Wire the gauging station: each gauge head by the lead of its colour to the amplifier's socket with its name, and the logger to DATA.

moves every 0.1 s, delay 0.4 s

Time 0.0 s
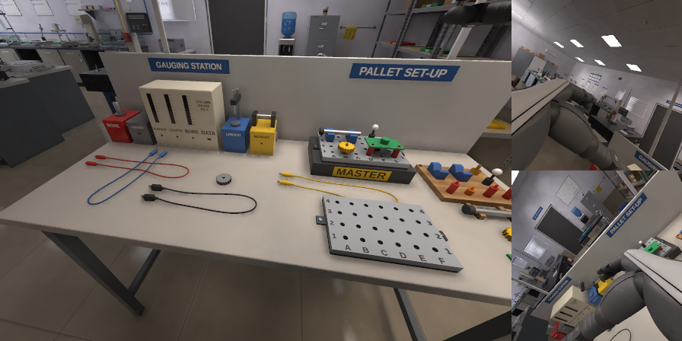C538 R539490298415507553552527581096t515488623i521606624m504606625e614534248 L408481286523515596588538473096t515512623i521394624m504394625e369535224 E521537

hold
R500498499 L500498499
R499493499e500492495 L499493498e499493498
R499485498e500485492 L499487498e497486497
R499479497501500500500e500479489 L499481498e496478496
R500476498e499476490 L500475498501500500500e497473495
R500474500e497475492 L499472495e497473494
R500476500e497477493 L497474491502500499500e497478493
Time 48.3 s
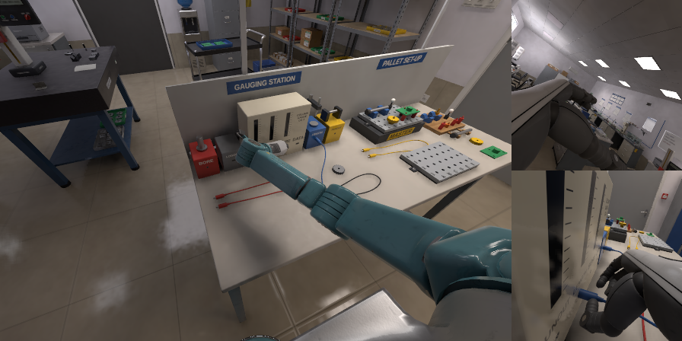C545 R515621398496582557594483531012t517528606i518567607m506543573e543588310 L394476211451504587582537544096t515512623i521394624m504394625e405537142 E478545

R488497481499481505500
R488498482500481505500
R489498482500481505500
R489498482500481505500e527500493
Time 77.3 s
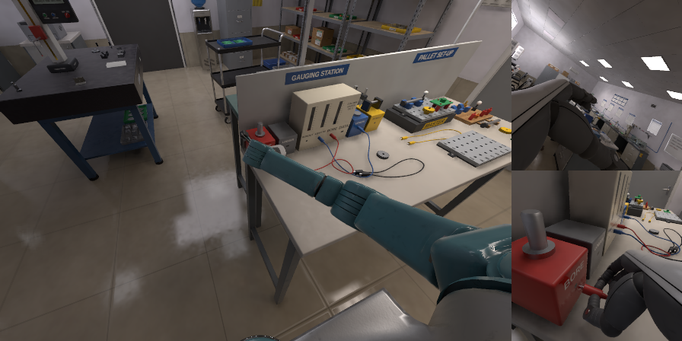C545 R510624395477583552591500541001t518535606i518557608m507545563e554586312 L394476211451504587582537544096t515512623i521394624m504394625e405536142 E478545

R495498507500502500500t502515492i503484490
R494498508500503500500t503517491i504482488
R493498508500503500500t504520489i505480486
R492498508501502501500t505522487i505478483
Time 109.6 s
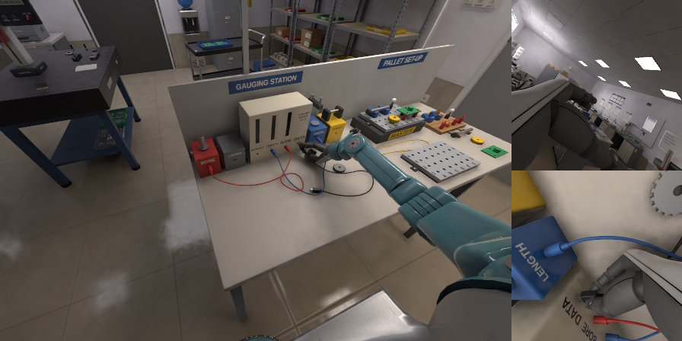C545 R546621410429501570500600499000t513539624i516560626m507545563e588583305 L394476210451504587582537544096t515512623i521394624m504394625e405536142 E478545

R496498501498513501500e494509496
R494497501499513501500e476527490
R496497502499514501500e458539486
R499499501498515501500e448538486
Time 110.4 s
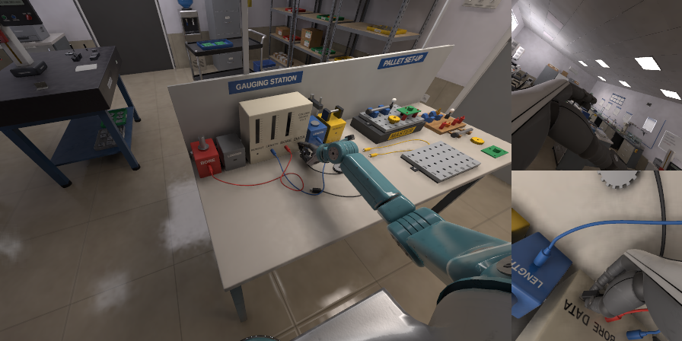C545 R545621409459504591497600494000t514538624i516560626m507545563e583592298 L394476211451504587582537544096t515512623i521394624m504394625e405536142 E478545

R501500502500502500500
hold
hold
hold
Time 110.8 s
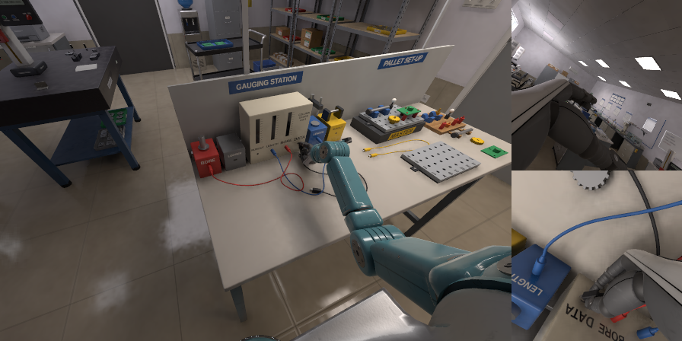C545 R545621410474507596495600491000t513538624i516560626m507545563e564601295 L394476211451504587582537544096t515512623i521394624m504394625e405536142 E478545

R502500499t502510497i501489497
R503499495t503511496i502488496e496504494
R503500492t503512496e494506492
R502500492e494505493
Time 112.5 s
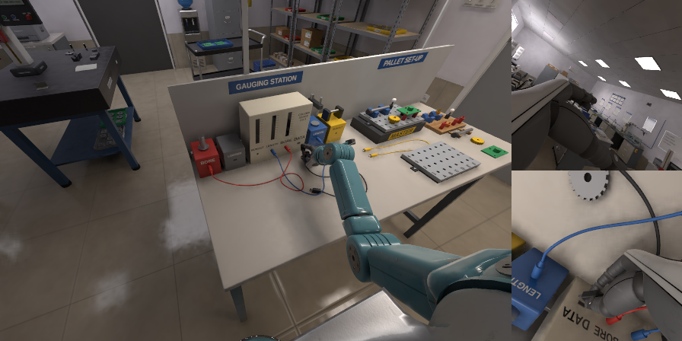C545 R546621406469507595495600491000t514538624i516560626m507545563e561603292 L394476211451504587582537544096t515512623i521394624m504394625e405537142 E478545

R502500503501488499500
R501500503500488500500
R501501503500488500500
R501501504501486499500
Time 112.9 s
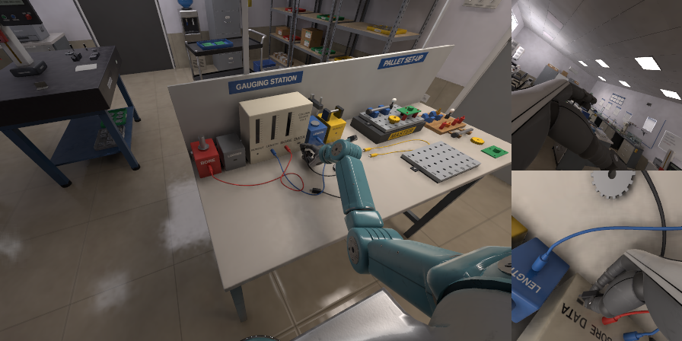C545 R546621407455506589498600492000t514538624i516560626m507545563e561602295 L394476211451504587582537544096t515512623i521394624m504394625e405536142 E478545

R501501504501485499500
R501500504501490499500
R500500503
R499500502
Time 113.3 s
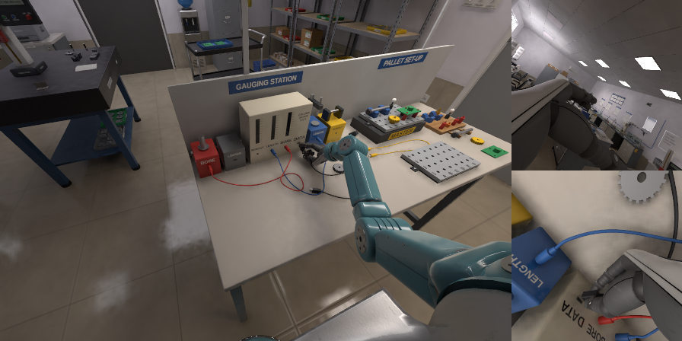C545 R546621408440506580500600493000t514538624i516560626m507545563e566598299 L394476211451504587582537544096t515512623i521394624m504394625e405537142 E478545

R499500502
R499500502
hold
hold
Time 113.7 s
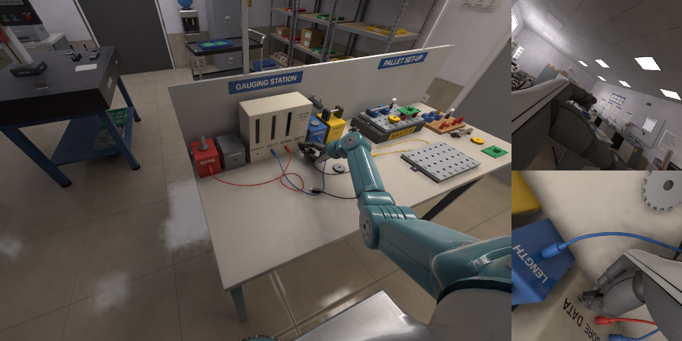C545 R546621410431505572502600494000t514538624i516560626m507545563e568593304 L394476211451504587582537544096t515512623i521394624m504394625e405537142 E478545

R499500502
R499500504
hold
R499499503500502500500
R498499503499508501500
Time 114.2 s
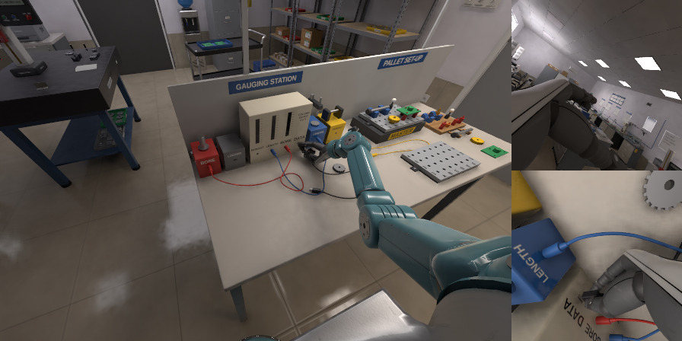C545 R546621410431506572502600494000t514538624i516560626m507545563e568593304 L394476211451504587582537544096t515512623i521394624m504394625e405537142 E478545

R497500502499514501500
R496499502500517501500
R496499502500518501500
R496499502499518501500
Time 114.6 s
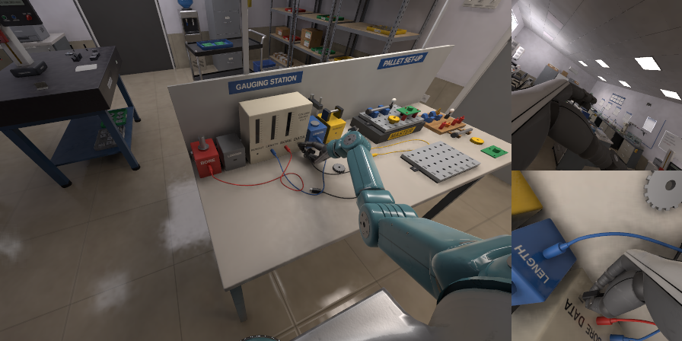C545 R546621410432506573502600494000t513539624i516560626m507545563e568593305 L394476211451504587582537544096t515512623i521394624m504394625e405537142 E478545

R496499503499518502500
R496500503499519502500
R496499503499518501500
R497499504500512500500
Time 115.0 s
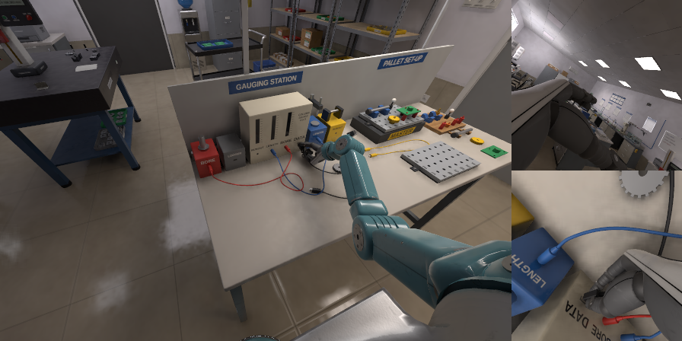C545 R546621410448506585499600492000t512539624i516560626m507545563e564598300 L394476211451504587582537544096t515512623i521394624m504394625e405537143 E478545

hold
hold
hold
hold
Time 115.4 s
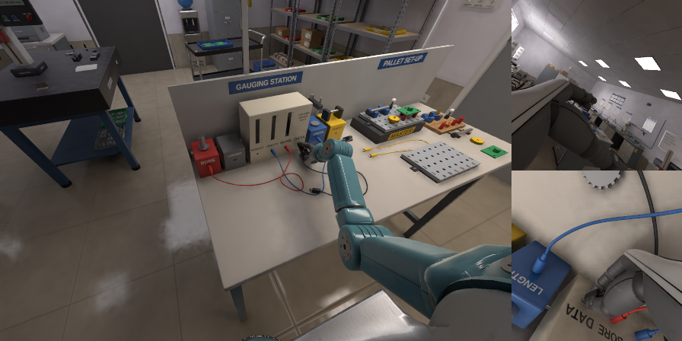C545 R545621410470507595495599491000t512539624i516560626m507545563e556601296 L394476211451504587582537544096t515512623i521394624m504394625e405537143 E478545

R501500505499497503500t505517494i503482493
R503499507497493506500t506522492i504478491
R503499508496490508500t506522491i504478491
R503499509495490510500
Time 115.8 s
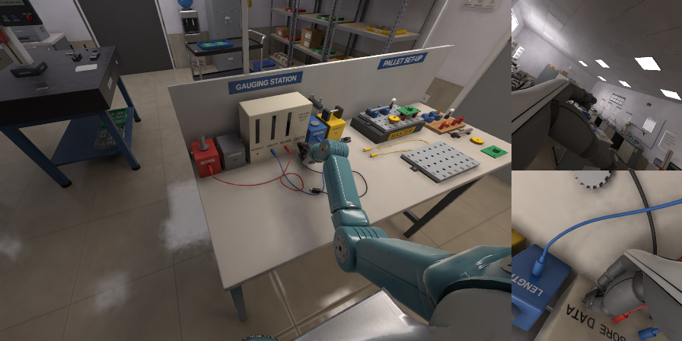C545 R545621410473507596495599491000t512539624i516560626m507545563e554602296 L394476211451504587582537544096t515512623i521394624m504394625e405537143 E478545

R501499509495494511500i504478491
R500499508494498511500
R499499507494500510500
R499499507495501508500
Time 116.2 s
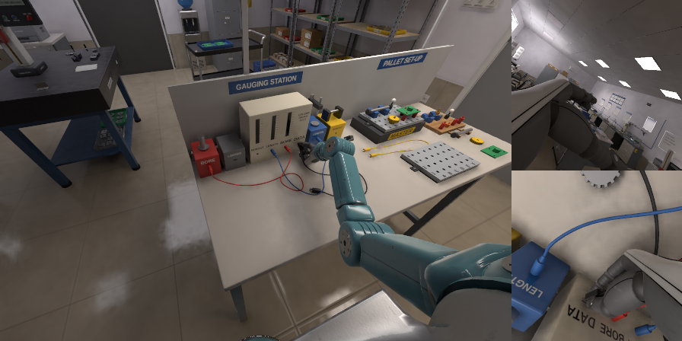C545 R545621411464509593489599487000t511539624i516559625m507545563e558600299 L394476210451504587582537544096t515512623i521394624m504394625e405537143 E478545

R499499506497501505500
hold
hold
R498499507501500500500t508525489i504474488
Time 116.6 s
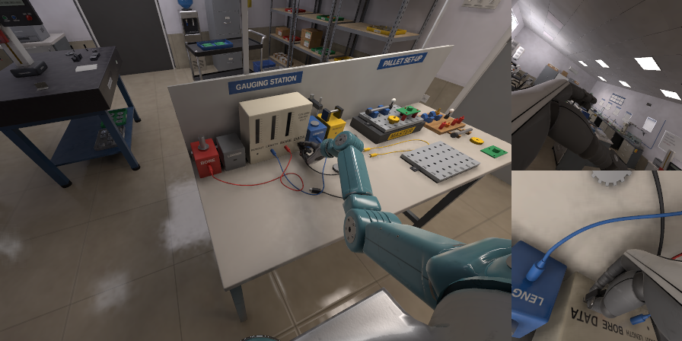C545 R545621412457511590476594477000t510540623i516560625m507545563e560596304 L394476210451504587582537544096t515512623i521394624m504394625e405537143 E478545

R497499508501498500500t510536480i507463479
R496499510502498498500t510538479i507462477
R495499511503498496500t511537479
R493499512504499496500i507462477
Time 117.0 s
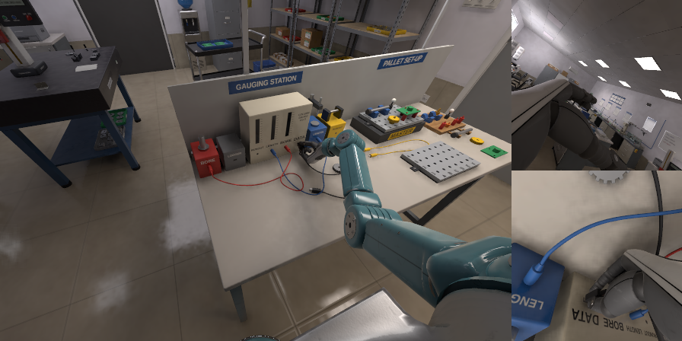C545 R545621412457511589472593475000t510540623i516559625m507545563e560595304 L394476211451504587582537544096t515512623i521394624m504394625e405537143 E478545

R492499513
R492499513498500504500
R492498513494500509500
R492498512495501508500
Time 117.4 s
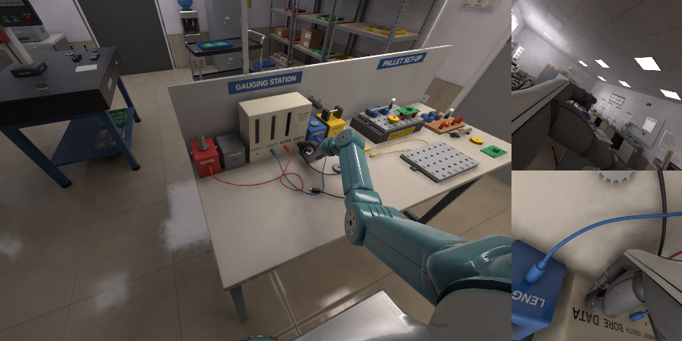C545 R545621412454511588475594475000t509541623i517559625m507545563e560594306 L394476210451504587582537544096t515512623i521394624m504394625e405537143 E478545

hold
hold
hold
hold
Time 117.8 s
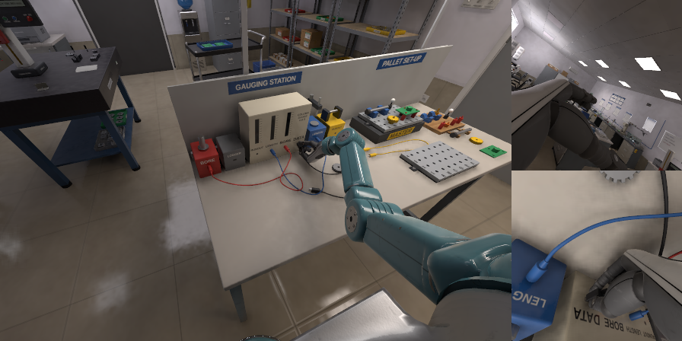C545 R545621414453512587472592473000t508541623i517559625m507545563e561592308 L394476210451504587582537544096t515512623i521394624m504394625e405537143 E478545

R495499505
R497500502500500500500
R499500501
R500500499
R500500499500500500500
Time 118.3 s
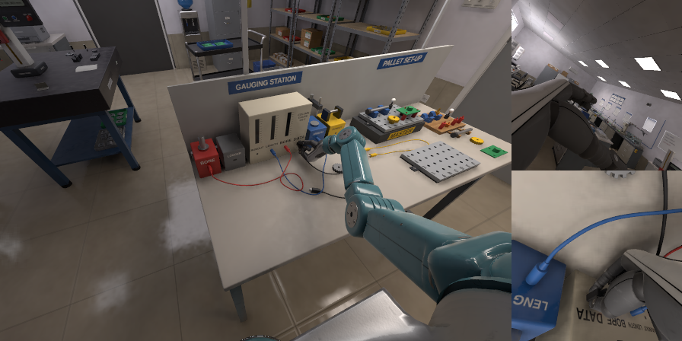C545 R545621414453512587469590471000t508541622i517559625m507545563e561591309 L394476210451504587582537544096t515512623i521394624m504394625e405537143 E478545

hold
hold
R499500500
R499500501i507463478
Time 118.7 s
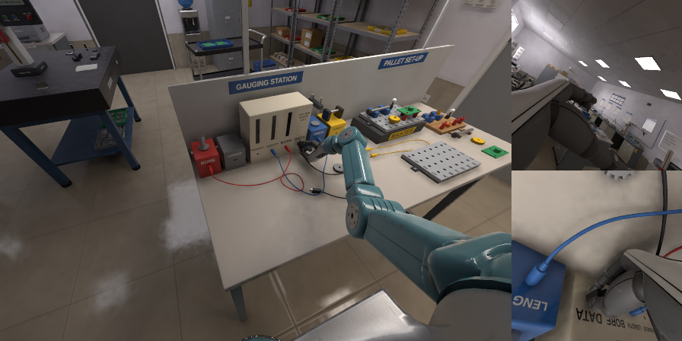C545 R546621413453512587469590471000t508541623i517559625m507545563e561591307 L394476211451504587582537544096t515512623i521394624m504394625e405537142 E478545

Rt511526487i505472485m500500502
Rt508505498i501491496m500499504
Rt508489501i499506500m500497508
Rt508487501i499508500m499499510
Rt507487501i498508500m499500509
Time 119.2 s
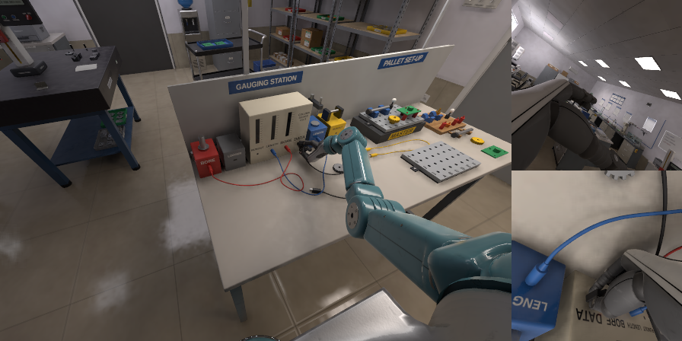C545 R545621413453512587469590470000t508541623i517558625m507545563e561591308 L394476211451504587582537544096t515512623i521394624m504394625e405536142 E478545

Rt503490501m499502506
Ri499501501m500501505
R500501501m500502505
R507501500t500496501
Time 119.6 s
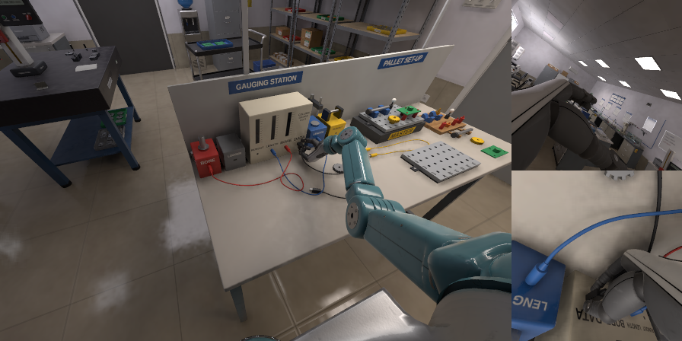C545 R545621413453512587469590470008t515531624i516565625m506542571e561591308 L394476211451504587582537544096t515512623i521394624m504394625e405537142 E478545

R515501497
R521497493501500496500t499501500
R523490489503500491500t498504500m500500499
R520483486506500486500e514513482
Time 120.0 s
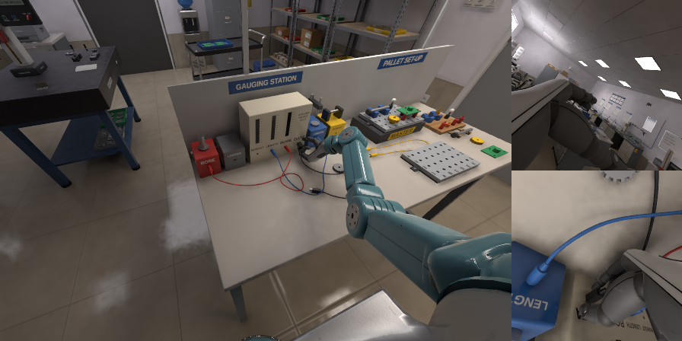C545 R546621413453512587469590470015t517525624i515568626m506543575e562591308 L394476211451504587582537544096t515512623i521394624m504394625e405537142 E478545

R515480485507500484500t499503500m500500498
R511482484508498484500m500499498
R509487484509496485500t500502500i500499500
R507494485510493486500
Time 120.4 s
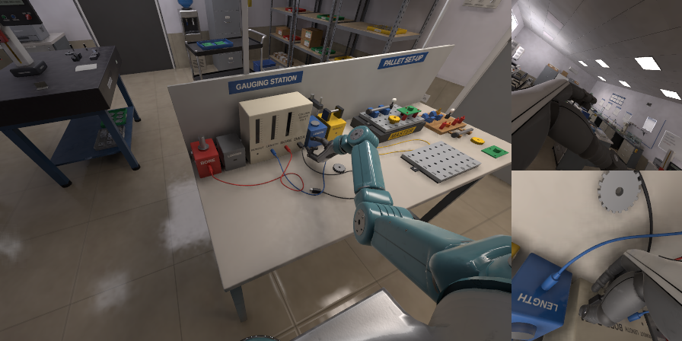C545 R554618409454514588477593473015t515525625i515567626m506544577e565593305 L394476211451504587582537544096t515512623i521394624m504394625e405536142 E478545

R505498485510490488500
R505501485510489489500
R505501486511489489500
R505502486511489489500
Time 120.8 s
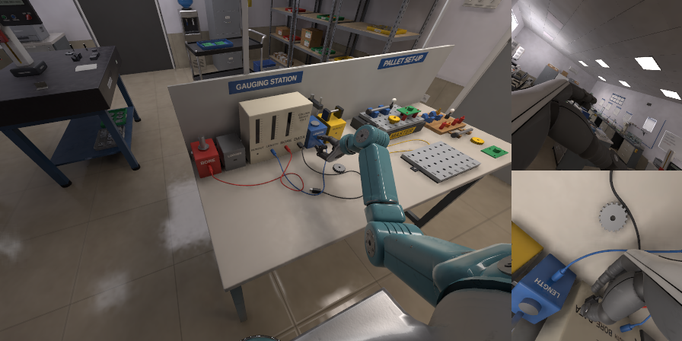C545 R559612402454514588500599485012t515528625i515566626m506544575e570599297 L394476211451504587582537544096t515512623i521394624m504394625e405537142 E478545

R505501486511489488500
R505501486510489488500
R505501486510489489500
R505501486510489489500
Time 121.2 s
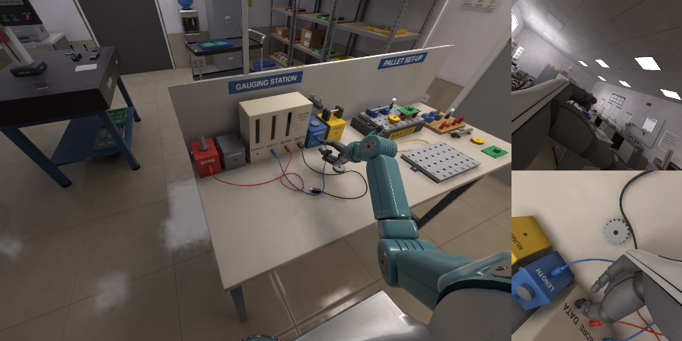C545 R560612396443510581517598501011t515528625i515566626m506543575e575602289 L394476211451504587582537544096t515512623i521394624m504394625e405537142 E478545

R505501486511489489500
R505501486511489489500
R505501486511490489500
R504501486510490488500e516497482
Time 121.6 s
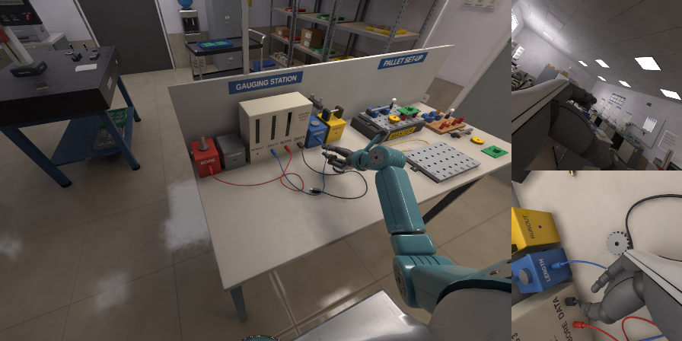C545 R562612390432509573532593519011t515528625i515566626m506543575e581604281 L394476211451504587582537544096t515512623i521394624m504394625e405537142 E478545

R504501486510489488500
R505501486510489489500
R505501486510489489500
R504501486511489489500
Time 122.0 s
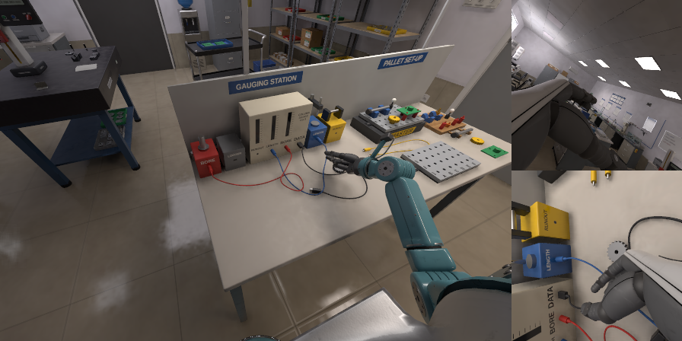C545 R564612384423510563542582538011t515528625i515566626m506543575e586604273 L394476211451504587582537544096t515512623i521394624m504394625e405537142 E478545

R504502486511489489500
R504503486510489489500
R505503486510489488500
R505504486510489488500
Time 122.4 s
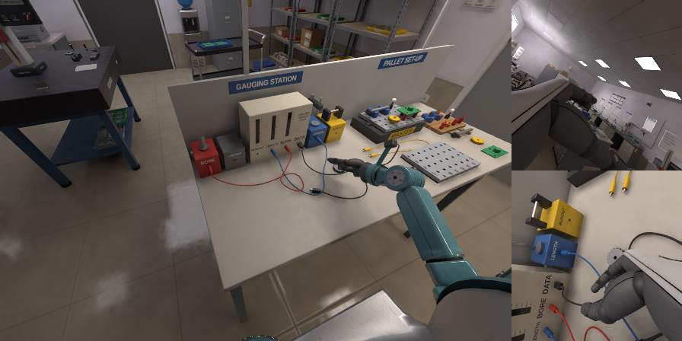C545 R565613378416515552547567557011t515528625i515566626m506543575e593602267 L394476211451504587582537544096t515512623i521394624m504394625e405537142 E478545

R504505485511489489500
R503505486511489489500
R504505486510489489500
R504504486510489488500
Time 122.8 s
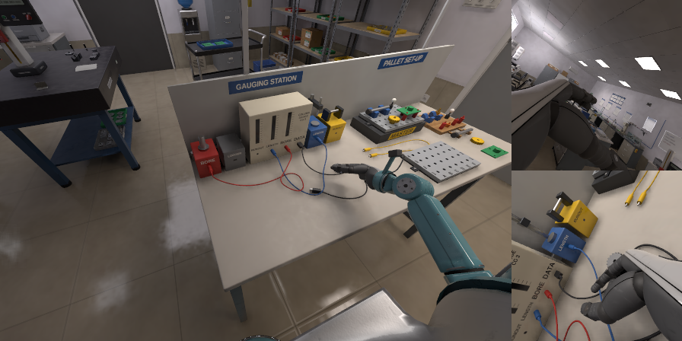C545 R567614371412523541547550573011t515528625i515566626m506543575e598600261 L394476211451504587582537544096t515512623i521394624m504394625e405537142 E478545

R504505486510489488500
R503505486511489488500
R503505485511489489500
R503504486510490490500
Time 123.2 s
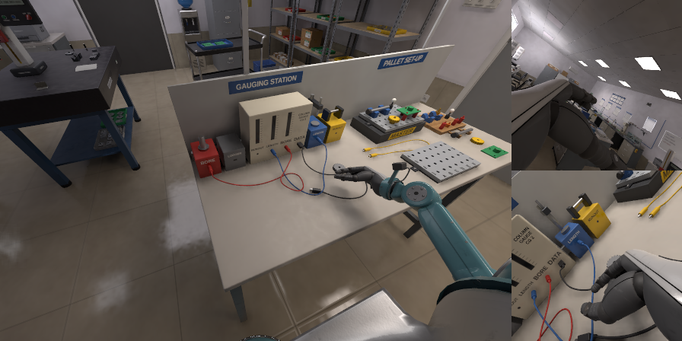C545 R569617365410531531541531586011t515528625i515566626m506543575e601598256 L394476211451504587582537544096t515512623i521394624m504394625e405537142 E478545

R503504488508491491500
R502503492506493493500
R501502495504496495500
R500501497502498497500
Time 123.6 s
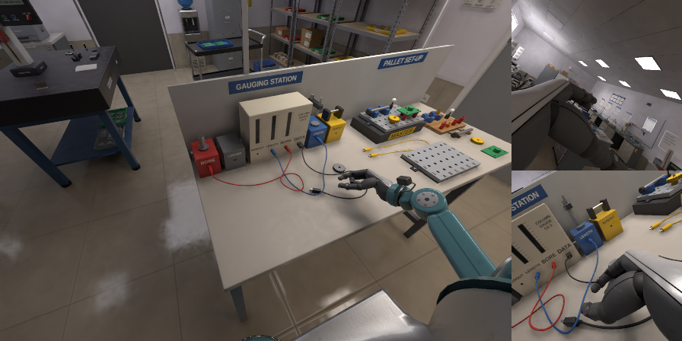C545 R570619359412542524531511595011t515528625i515566626m506543575e602597252 L394476211451504587582537544096t515512623i521394624m504394625e405537142 E478545

hold
hold
hold
R494501501500500498500t500502500i500498500
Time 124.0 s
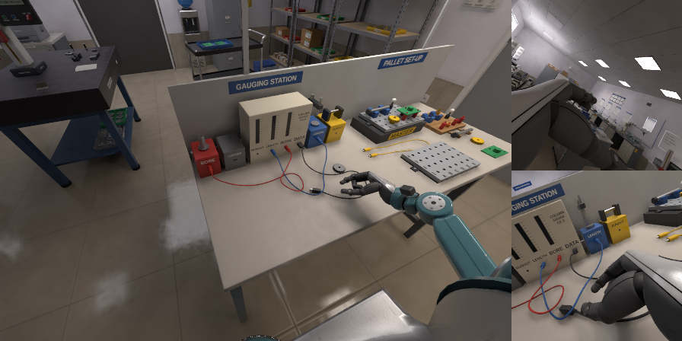C545 R571620355415548520523501597011t515528625i515566626m506543575e601597250 L394476211451504587582537544096t515512623i521394624m504394625e405537142 E478545

R486501503499499496500
R477502506498499493500
R470502508498499491500
R465503508498499489500
R466503508498499489500
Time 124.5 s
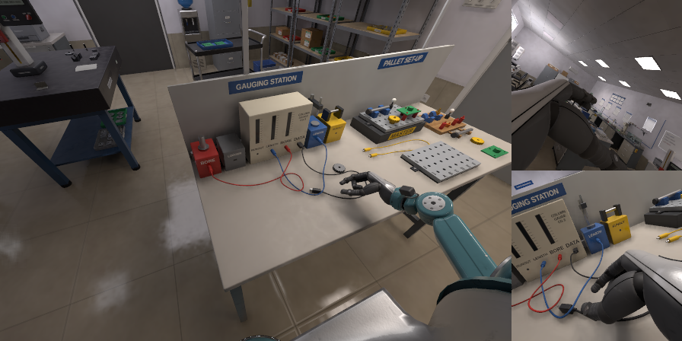C545 R570621355415550520523500597010t515529625i515565626m506543575e601597250 L394476211451504587582537544096t515512623i521394624m504394625e405537142 E478545

R472506507498499491500
R480510505498499494500
R489512502499500497500
R496513501500500498500
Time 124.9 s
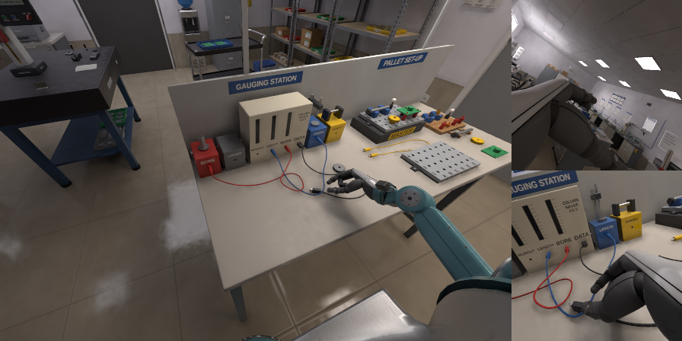C545 R559622358422560517521500598008t515530625i515564626m506543574e602597254 L394476211451504587582537544096t515512623i521394624m504394625e405537142 E478545

R500512500
R501510500
R500506500
hold
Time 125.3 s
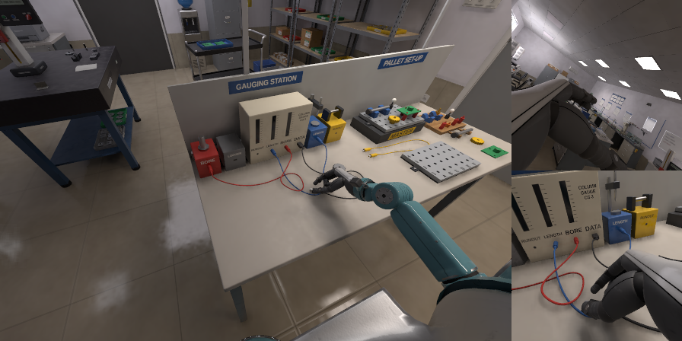C545 R550626360428568514520501598008t515530625i515564626m506543574e599599259 L394476211451504587582537544096t515512623i521394624m504394625e405537142 E478545

hold
Rt500503500i501495500
Rt500505500i501493500
Rt500505500i501493500
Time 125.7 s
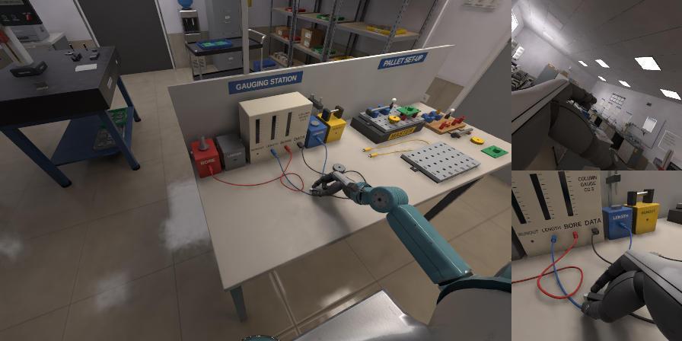C545 R550630360428568515520500598008t515530625i515564626m506543574e598600259 L394476211451504587582537544096t515512623i521394624m504394625e405537142 E478545

Rt500505500i501493500
Rt500503499i501495499
Rt500509498i501490497m500500498
Rt501512497i502486496m500500497
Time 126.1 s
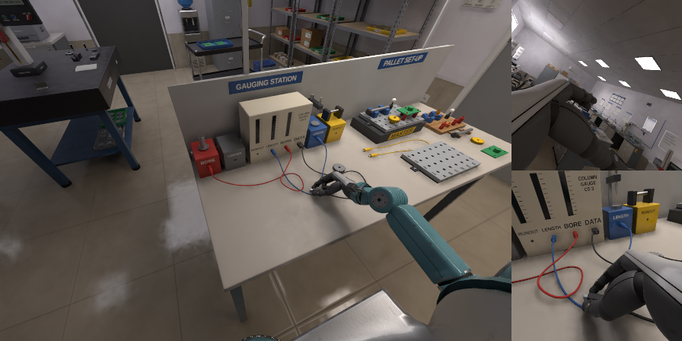C545 R550630360428568515520500598003t515533625i516559626m506543574e598600259 L394476211451504587582537544096t515512623i521394624m504394625e405537142 E478545

Rm500500497
Rt501514496m500500497
Rm500500497
Rm500500497
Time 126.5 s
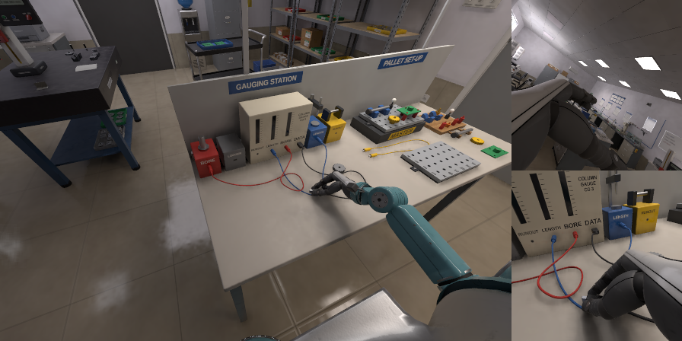C545 R550630360428568515520500598001t515533625i516555626m506543573e598600259 L394476211451504587582537544096t515512623i521394624m504394625e405537142 E478545

hold
R499500501m500500497
R497498505
R494497508m500500497
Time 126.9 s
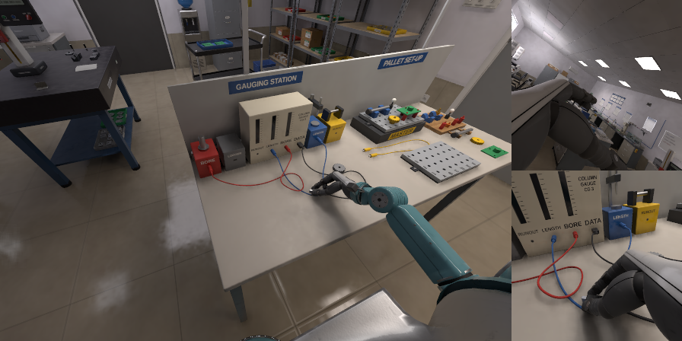C545 R550630360428568515520500598001t515533625i517554626m506543569e598600259 L394476211451504587582537544096t515512623i521394624m504394625e405537142 E478545

R492497510
R492500510t501514496m500501498
R494502507
R497503504t501512497i501491497
Rt500506498i500499498m500499504
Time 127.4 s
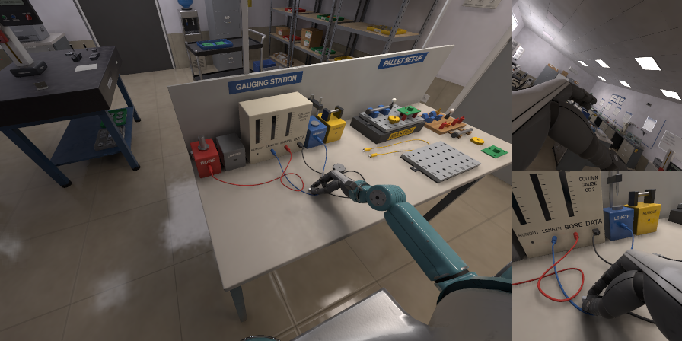C545 R549629362428568514520500598001t515533625i517554626m506543566e597600260 L394476211451504587582537544096t515512623i521394624m504394625e405537142 E478545

Rt500498499i499507499m500498508
Rt500495499i499512500m500499508
Rt500494499i499510499m500500503
Ri499505499m500500502
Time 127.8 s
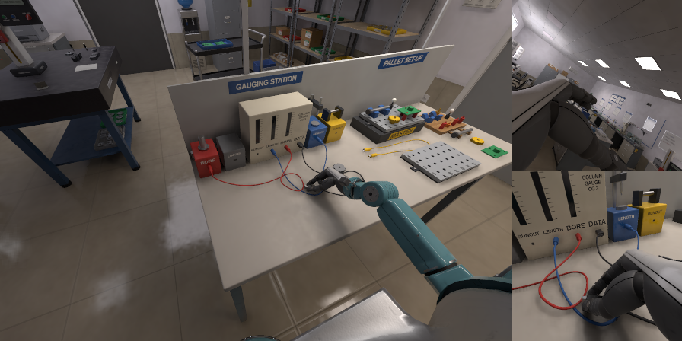C545 R546630365428568514520500598001t515533625i517555626m506544564e595601263 L394476211451504587582537544096t515512623i521394624m504394625e405537142 E478545

Rt500499500m500500502
hold
R500496500m500501501
R500488500
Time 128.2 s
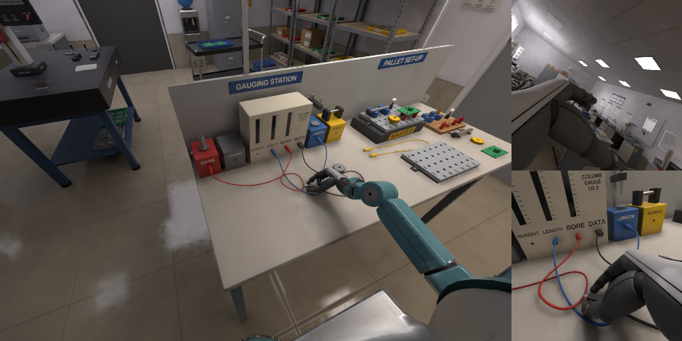C545 R546630365428568514520500598009t515529624i515565626m506543572e595601264 L394476211451504587582537544096t515512623i521394624m504394625e405537142 E478545

R506483499501500503500
R518484497501500507500
R529489494502500511500
R535496492503500514500
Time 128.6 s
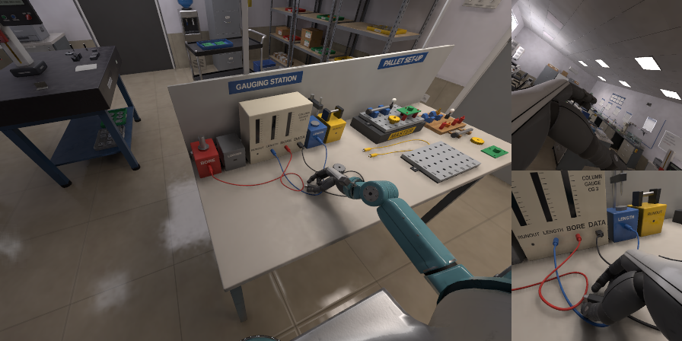C545 R546629365428568515520500598011t515528624i515566625m506543574e595601264 L394476211451504587582537544096t515512623i521394624m504394625e405537142 E478545

R533500493503500513500
R525501495502500510500
R515500497501500506500
R506500499501500503500
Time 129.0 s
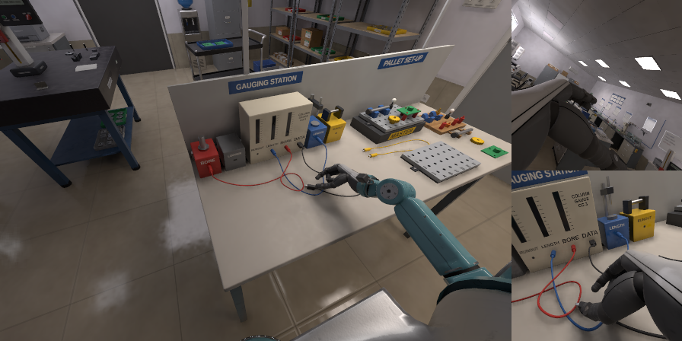C545 R553623363423561516520500598011t515528624i515566625m507543574e600598261 L394476211451504587582537544096t515512623i521394624m504394625e405537142 E478545

hold
hold
hold
hold
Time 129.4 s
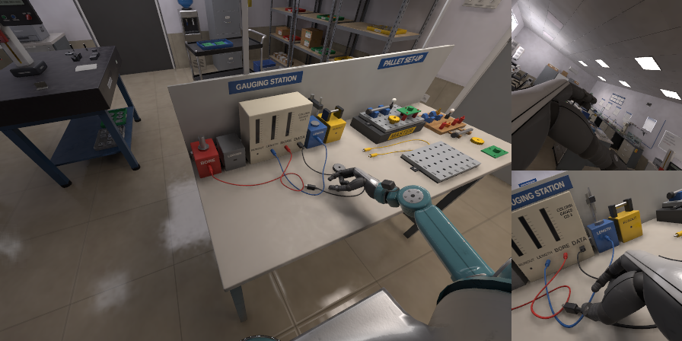C545 R563622361415549517520500598011t515528624i515566625m507544574e602597257 L394476211451504587582537544096t515512623i521394624m504394625e405537142 E478545

hold
hold
R499501500
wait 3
R494500501499501500500
R486500502
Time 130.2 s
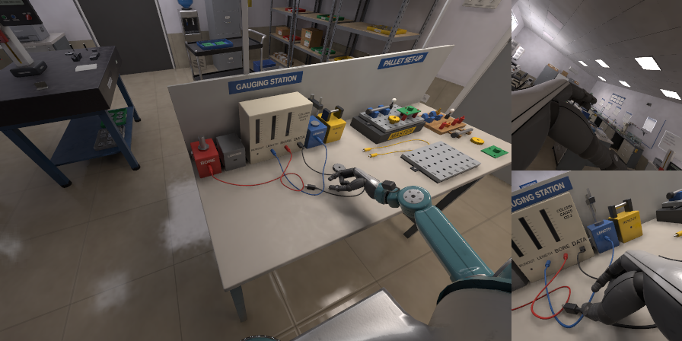C545 R563623361414548518520500598011t515528624i515566625m507544574e601598257 L394476211451504587582537544096t515512623i521394624m504394625e405537142 E478545

R478500503500502501500
R474502504500503501500
R477506503
R484510502500502501500
